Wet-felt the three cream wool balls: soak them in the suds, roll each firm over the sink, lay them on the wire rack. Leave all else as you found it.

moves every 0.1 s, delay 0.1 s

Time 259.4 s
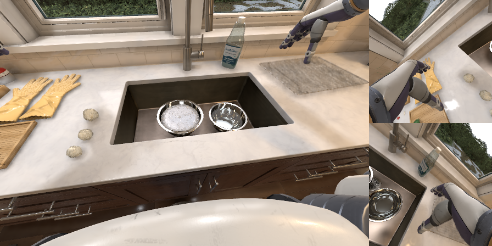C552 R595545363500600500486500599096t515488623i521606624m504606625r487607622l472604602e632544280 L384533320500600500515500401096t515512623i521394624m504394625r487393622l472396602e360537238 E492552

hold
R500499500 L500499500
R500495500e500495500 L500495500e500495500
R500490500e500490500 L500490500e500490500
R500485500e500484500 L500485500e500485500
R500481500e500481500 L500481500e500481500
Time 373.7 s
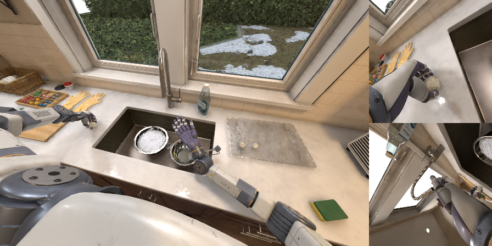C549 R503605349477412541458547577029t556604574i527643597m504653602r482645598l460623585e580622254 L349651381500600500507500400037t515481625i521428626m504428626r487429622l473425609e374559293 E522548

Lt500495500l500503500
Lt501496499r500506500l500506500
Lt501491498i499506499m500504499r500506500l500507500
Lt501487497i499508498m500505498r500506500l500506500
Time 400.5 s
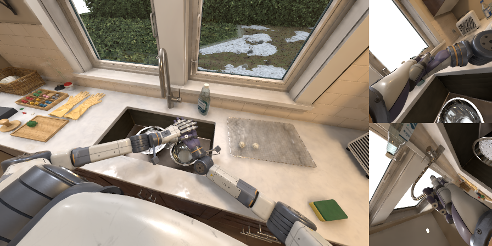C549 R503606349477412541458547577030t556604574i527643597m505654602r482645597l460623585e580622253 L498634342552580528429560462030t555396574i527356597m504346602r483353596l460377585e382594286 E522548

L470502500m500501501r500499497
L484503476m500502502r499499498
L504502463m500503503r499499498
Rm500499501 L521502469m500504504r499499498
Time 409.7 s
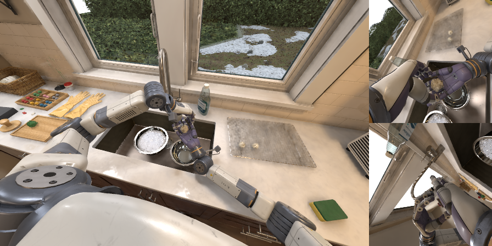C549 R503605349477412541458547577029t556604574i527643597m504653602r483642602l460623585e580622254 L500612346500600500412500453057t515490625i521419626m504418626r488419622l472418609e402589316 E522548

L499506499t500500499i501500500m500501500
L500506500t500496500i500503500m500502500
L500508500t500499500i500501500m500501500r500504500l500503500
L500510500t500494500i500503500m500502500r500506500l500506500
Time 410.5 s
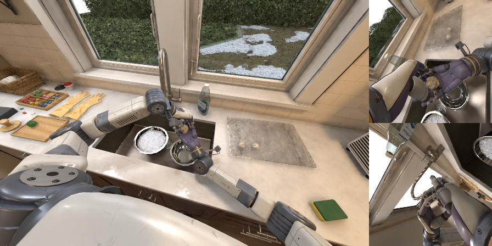C549 R503605349477412541458547577029t556604574i527643597m504653602r483642602l460623585e580622254 L500618346500600500412500453035t515478625i521427626m504429626r488428622l472426609e401591313 E522548

Li500502499m500502499r500506500l500506500
Rr500503495 Lt500499500i500502500m500502500r500503500l500502500
Rr500504495 Lt500497499i500503499r500505500l500505500
Rr500504494 Lt500493498i500505499m500502499
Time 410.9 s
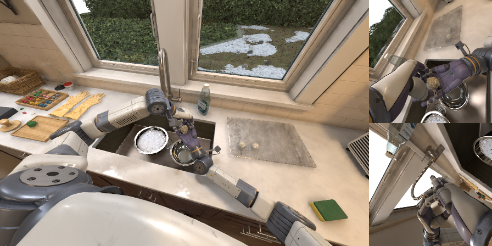C549 R503605349477412541458547577029t556604574i527643597m504653602r482642601l460623585e580622254 L500618346500600500412500453031t515477625i521429625m504431625r488433622l472431609e401591313 E522548

Rr500504493 L500497499t501488498i500508499m500504499r500503500l501504500
Rr500501497 L500490499t501489498
Rr500500499 L502480500r500501500
Rr500499500 L510470502t500492498r500502500l500501500
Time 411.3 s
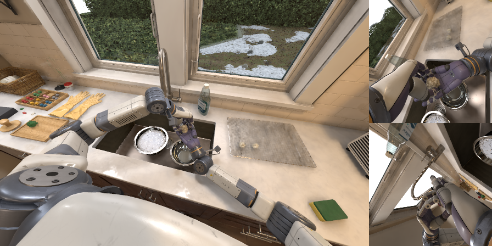C549 R503605349477412541458547577029t556604574i527643597m504653602r483643600l460623585e580622254 L499615345500600500412500453027t515474624i521432626m504433625r488437622l473435609e401591314 E522548

Rr500503496 L522468504t500494499i499505499l500501500
L542478507500501500500t500496499i500504499l500501500
L558491509500502500500t500497500i500503500r500501500l500501500
L566499509500503500500t500497500m500502500
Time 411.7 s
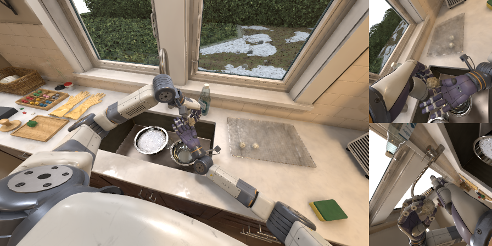C549 R503605349477412541458547577029t556604574i527643597m504653602r483642602l460623585e580622254 L511605347500600500412500453027t515475624i521432626m504433625r488438622l473436609e412590322 E522548

Rr499503496 L567501510500503500500t500497500
L565505510r500501500l500501500
L563511509501502500500
L561517509501502500500m501502499r500501500l500501500
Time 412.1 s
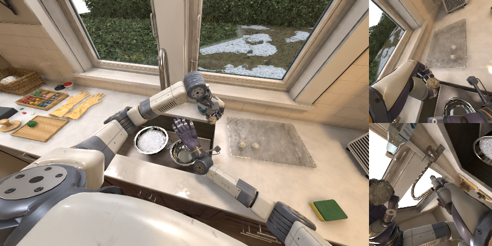C549 R503605349478412541458547577029t556604574i527643597m504653602r483642601l460623585e580622254 L537606351500600499410499456029t515477625i521432626m503433626r488439622l473437609e438592330 E522548

L558523509501503500500
L554529508
L552533508501502499500m500502500
L549535508501502499500
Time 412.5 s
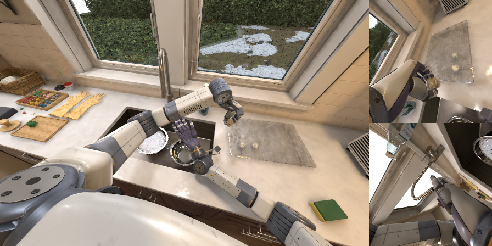C549 R503605349478412541458547577029t556604574i527643597m504653602r483642601l460623585e580622254 L560616354499600499409499459029t515477625i521432626m504433625r488440622l472438609e459592330 E522548

L548537508500502499500
L546538508500502499500
L540537506e539496487
L528534504501501499500l500501500e526495491
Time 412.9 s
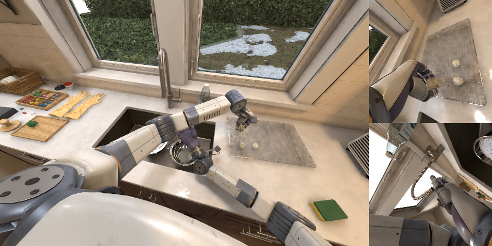C549 R503605349478412541458547577029t556604574i527643597m504653602r483642601l460623585e580622254 L579630357499600499407499462029t514477625i521432626m504434626r488440622l472438609e478593325 E522548

L515530503e514496496
L505528503e505498498
L501526502e501499500
L499524501e500499501
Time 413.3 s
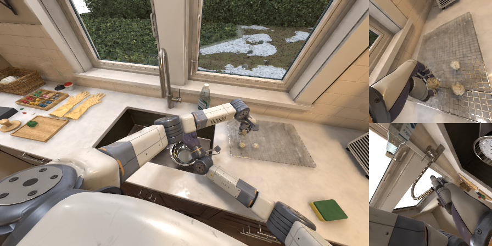C549 R503605349477412541458547577029t556604574i527643597m504653602r483642601l460623585e580623254 L585642358500600500407500463029t514477625i521432626m504434626r488440622l472439609e486591322 E522548

L499519501t501496499l500499500e500498501
L500510501t501500500i500498500m500497500r500493501l499493501
Lt500506500i500491500m500490500r500484500l500487501
Lt500509499i500488499m500486499r500481500l500485500
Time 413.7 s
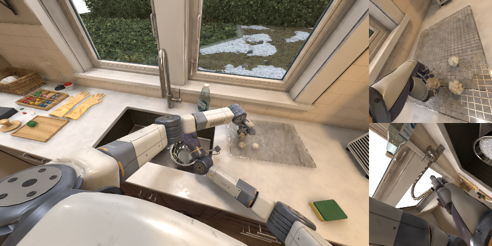C549 R503605349477412541458547577029t556604574i527643597m504653602r483642601l460623585e580622254 L585648359500600500407500463031t515478625i521431626m504432626r488436622l472435610e486590322 E522548

Lt500509499l500487500
L500500500r500493499l500490499
hold
Lr500499500
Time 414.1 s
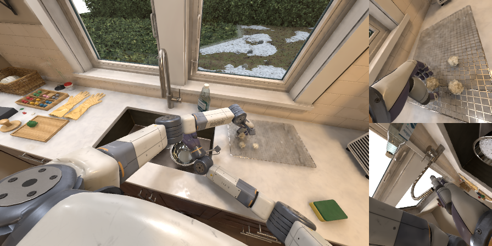C549 R503605349477412541458547577029t556604574i527643597m504653602r483642601l460623585e580622254 L585648358500600500407500463052t515487624i521420625m504419625r488420622l472418610e486590322 E522548

hold
hold
L500492500e498493505
L500482500e495486510
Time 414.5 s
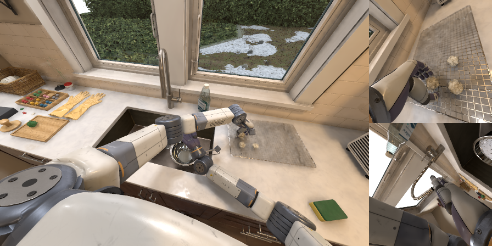C549 R503605349477412541458547577029t556604574i527643597m504653602r483642601l460623585e580622254 L585648358500600500407500463053t515487624i521420625m504419625r488419622l472417609e486590322 E522548

L498468500e492482513
L495460497t500505500i500494500m500494500r500494500l501495500e488483514
L485456493t500517500i500482500m500482500r500482500l500486497e477485517
L476456488t500523499i499478500m500477500r500478500l500481493
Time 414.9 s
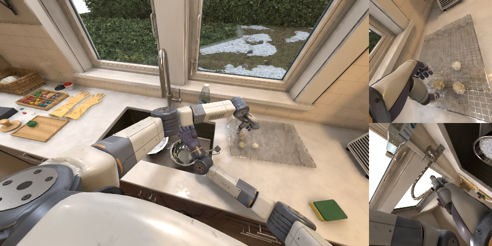C549 R503605349477412541458547577029t556604574i527643597m504653602r483642601l460623585e580622254 L584635358500600500407500463059t515490624i521416625m504416625r488415622l472413609e483584327 E522548

L467458485m500482500
L463460483t500510499i500493499r500492499l500493496
L461462483i500497499r500496500
L462462482
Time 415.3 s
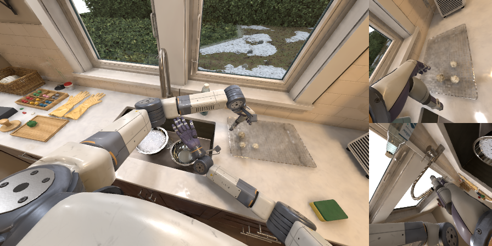C549 R503605349477412541458547577029t556604574i527643597m504653602r483642601l460623585e580622254 L571618352500600501407501463096t515512623i521396625m504394625r488395622l473399604e469580334 E522548

L463463482r500499500
L465464483e469484507
L472472487e476485505
L482482492
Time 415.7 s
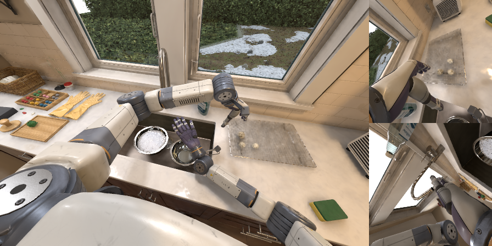C549 R503605349477412541458547577029t556604574i527643597m504653602r483642601l460623585e580622254 L557604345500600501407501463096t515512623i521395624m504394625r488393622l472398604e454575337 E522548

L491491496
hold
hold
hold
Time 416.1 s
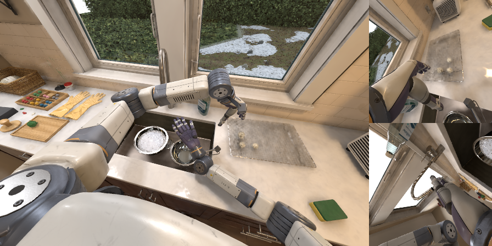C549 R503605349477412541458547577029t556604574i527643597m504653602r483642601l460623585e580622254 L553601343500600500407500463096t515512623i521395624m504394625r487393622l472398604e450572338 E522548

hold
hold
hold
hold
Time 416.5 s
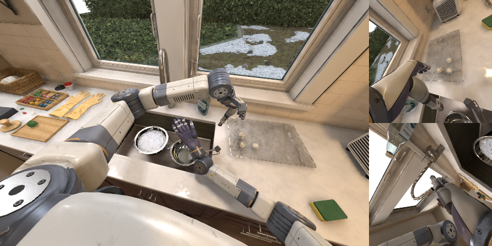C549 R503605349477412541458547577029t556604574i527643597m504653602r483642601l460623585e580622254 L553601343500600500407500463096t515512623i521395624m504394625r487393622l472398604e450572338 E522548

hold
hold
hold
hold
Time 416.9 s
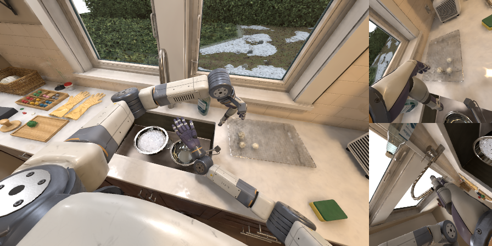C549 R503605349477412541458547577029t556604574i527643597m504653602r483642601l460623585e580622254 L553601343500600500407500463096t515512623i521395624m504394625r487393622l472398604e450572338 E522548

hold
hold
hold
hold
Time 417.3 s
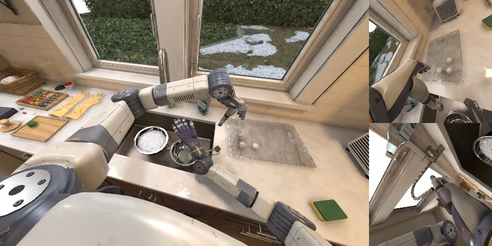C549 R503605349477412541458547577029t556604574i527643597m504653602r483642601l460623585e580622254 L553601343500600500407500463096t515512623i521395624m504394625r487393622l472398604e450572338 E522548

hold
hold
hold
hold
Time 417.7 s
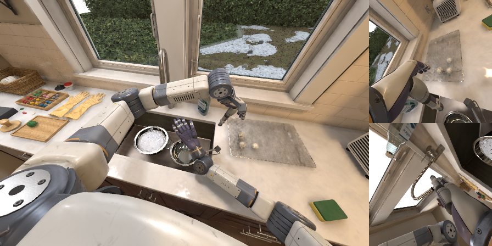C549 R503605349477412541458547577029t556604574i527643597m504653602r483642601l460623585e580622254 L553601343500600500407500463096t515512623i521395624m504394625r487393622l472398604e450572338 E522548

done
